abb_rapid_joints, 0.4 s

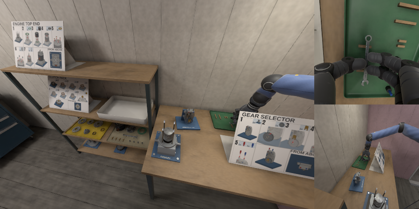R joints 109 52 -121 98 -67 6 127, 806 -416 853, 10 3 -99, 99 13 11, 0, tips 0 -12 158, 15 10 161, -15 11 160. Torso joints 624. Base. Camera 140 16 1452, 76 22 -62, 27 -96 -1
MoveAbsJ [109.1,51.9,-121.1,98.1,-67.5,5.8,127.4], vmax, fine, tool0;
g_MoveTo 0.1;
Set_thumb [0.0,-12.2,158.1];
Set_index [15.2,10.2,160.6];
Set_middle [-15.2,10.6,160.3];
Set_torso [623.5];
Set_base [0.0,0.0,0.0];

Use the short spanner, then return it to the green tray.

MoveAbsJ [109.7,51.9,-120.7,98.1,-68.4,6.3,127.4], vmax, fine, tool0;
g_MoveTo 0.0;
Set_thumb [0.0,-7.3,155.1];
Set_index [15.2,4.2,156.6];
Set_middle [-15.2,4.6,157.3];
